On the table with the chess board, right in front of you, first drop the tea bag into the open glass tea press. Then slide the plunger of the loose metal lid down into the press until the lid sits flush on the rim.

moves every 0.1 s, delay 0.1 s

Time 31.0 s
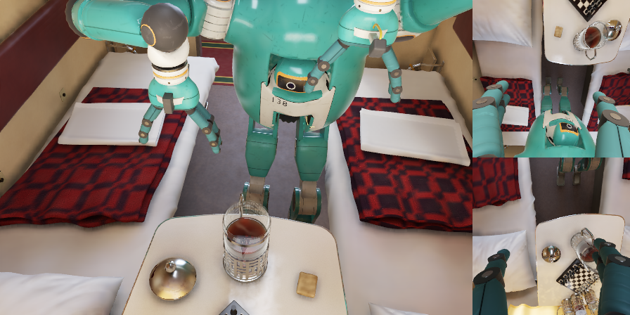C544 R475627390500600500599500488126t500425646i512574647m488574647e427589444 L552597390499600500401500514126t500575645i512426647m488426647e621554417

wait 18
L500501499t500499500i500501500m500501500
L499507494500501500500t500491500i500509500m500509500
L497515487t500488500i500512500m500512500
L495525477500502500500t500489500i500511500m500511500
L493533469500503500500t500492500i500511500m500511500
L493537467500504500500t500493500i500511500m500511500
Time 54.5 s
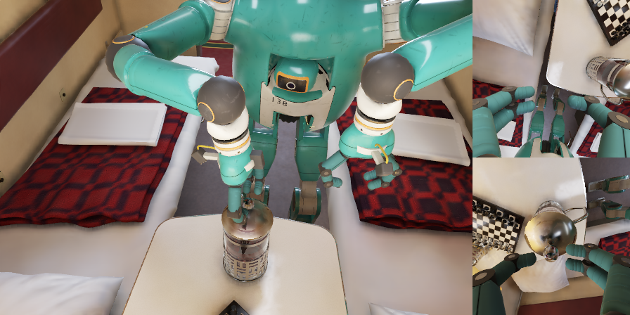C544 R508641362520598494530500595040t500470630i512528630m488528631e449602421 L555636366500600500400500495044t500531630i512470631m488470631e620572405

R496471521
R496476527
R496483527501500500500
R496488523
R497491518
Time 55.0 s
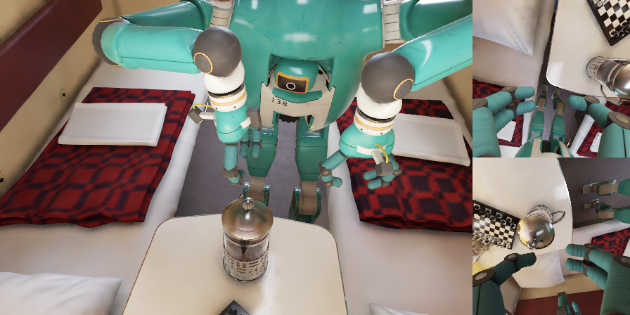C544 R507629373520598494530500595040t500470630i512528630m488528631e443595426 L555635366500600500400500495044t500531630i512470631m488470631e620572405

R498494513
R499496507
hold
hold
R500500500
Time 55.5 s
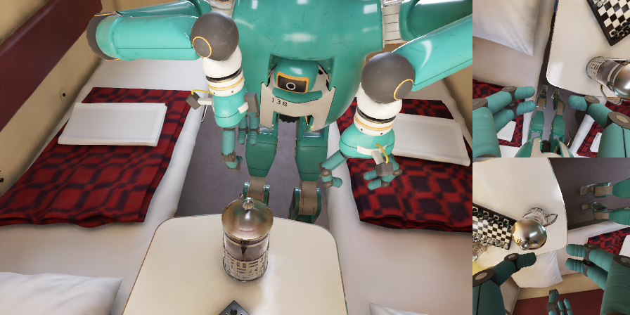C544 R506626379520598494530500595040t500470630i512528630m488528631e440593428 L555636366500600500400500495044t500531630i512470631m488470631e620572405

hold
hold
hold
hold
hold
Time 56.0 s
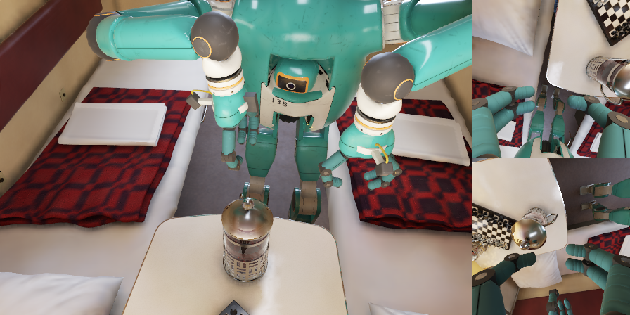C544 R506626379520598494530500595040t500470630i512528630m488528631e440593428 L555636366500600500400500495044t500531630i512470631m488470631e620572405

hold
hold
hold
hold
hold
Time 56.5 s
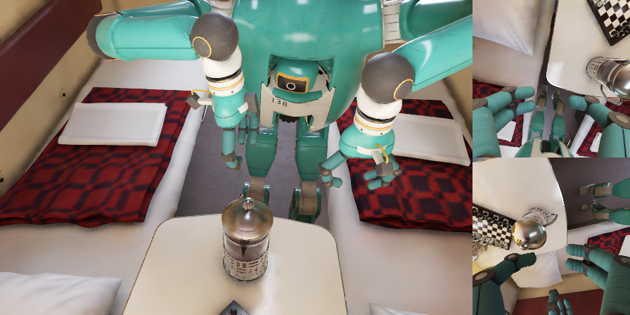C544 R506626379520598494530500595040t500470630i512528630m488528631e440593428 L555636366500600500400500495044t500531630i512470631m488470631e620572405

done
